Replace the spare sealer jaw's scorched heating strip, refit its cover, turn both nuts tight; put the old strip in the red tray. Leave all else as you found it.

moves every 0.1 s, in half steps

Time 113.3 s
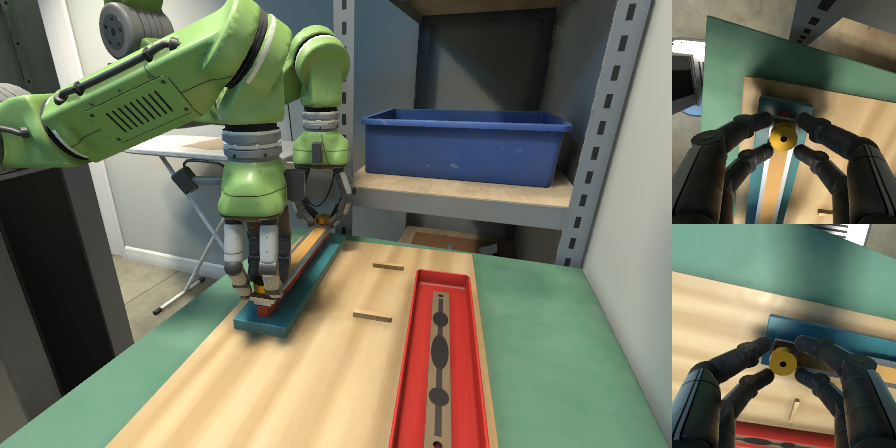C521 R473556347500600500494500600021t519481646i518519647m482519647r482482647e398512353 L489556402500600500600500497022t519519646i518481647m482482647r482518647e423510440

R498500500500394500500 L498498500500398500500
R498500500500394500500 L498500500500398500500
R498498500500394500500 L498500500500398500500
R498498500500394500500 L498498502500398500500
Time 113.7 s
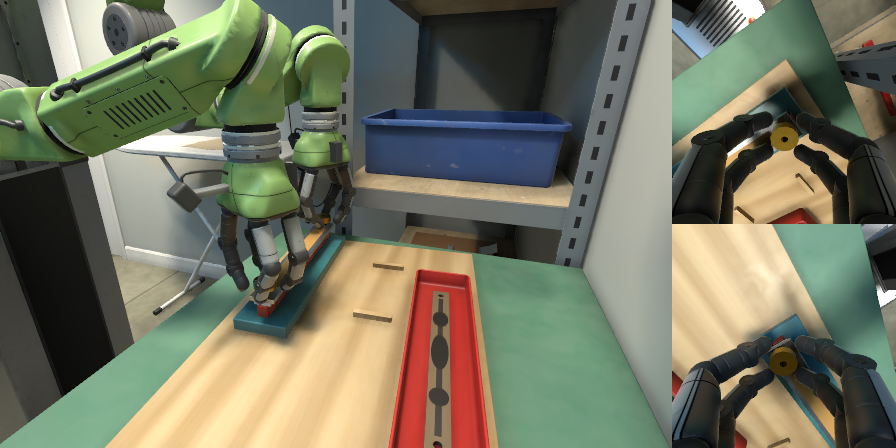C521 R473556347500600500424500565021t519481646i518519647m482519647r482482647e397509353 L489556402500600500574500568022t519519646i518481647m482482647r482518647e423512439

R498498502500392500500 L498498502500396500500
R498498502500392498500 L500498500500396500500
R498498500500394498500 L498500500498398500500
R498500500500394500500 L498500500498398500500
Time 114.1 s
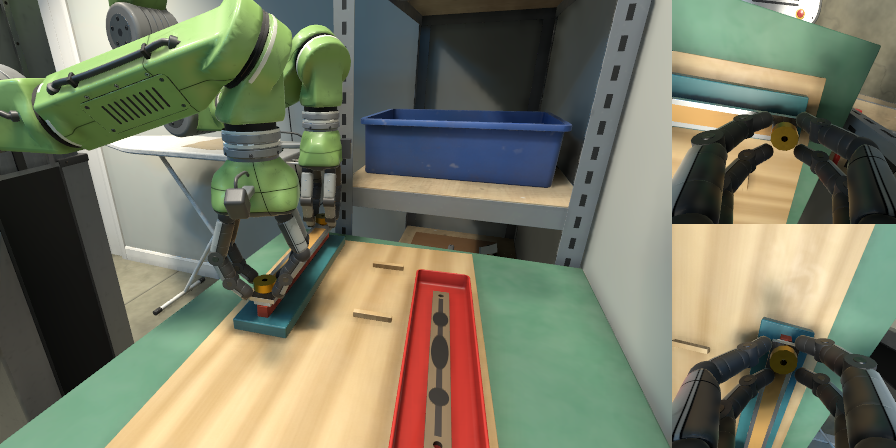C521 R473556347500600500401500488021t519481646i518519647m482519647r482482647e397507353 L489556402500600500504500600022t519519646i518481647m482482647r482518647e424514439

R498500500500394500500 L498498502500398500500
R498498502500392498500 L498498500500398500500
R498498502500392498500 L498500500500398500500
R498498500500394500500 L498498500500398502500
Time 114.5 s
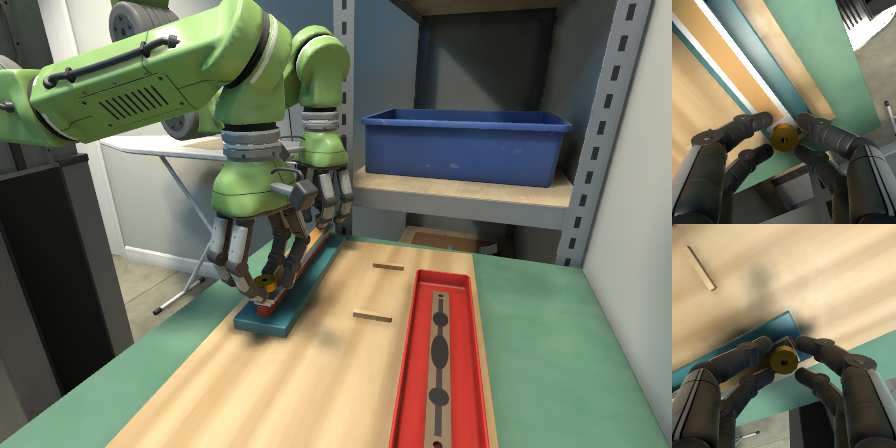C521 R473556347500600500440500420021t519481646i518519647m482519647r482482647e396504353 L489556402500600500433500574022t519519646i518481647m482482647r482518647e424515439

R498498500500394500500 L498498502500398502500
R498500500500396500500 L500498502500400500500
R498500500500412500500 L498500500500416500500
R498498502500436500500 L498500500500440500500
